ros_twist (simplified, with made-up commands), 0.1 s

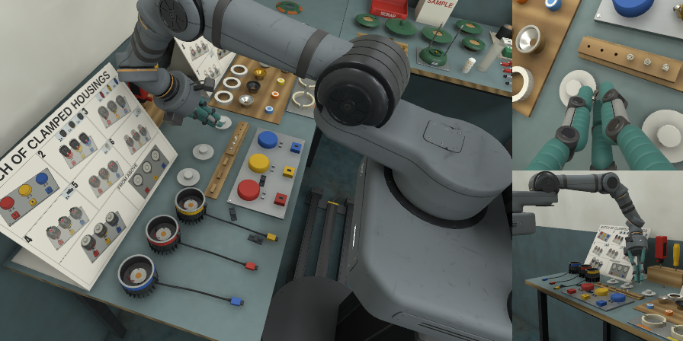R 515 -288 857, -42 -47 -78, -84 52 14, 11. Base. Camera 272 370 1521, 10 -62 -78, -96 -28 10

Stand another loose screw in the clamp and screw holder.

twist: {linear: {x: -0.047, y: -0.011, z: 0.001}, angular: {x: -0.50, y: -0.56, z: -1.20}}
gripper: {position: 0.008}
cmd_vel: {linear: {x: 0.000, y: 0.000}, angular: {z: 0.00}}
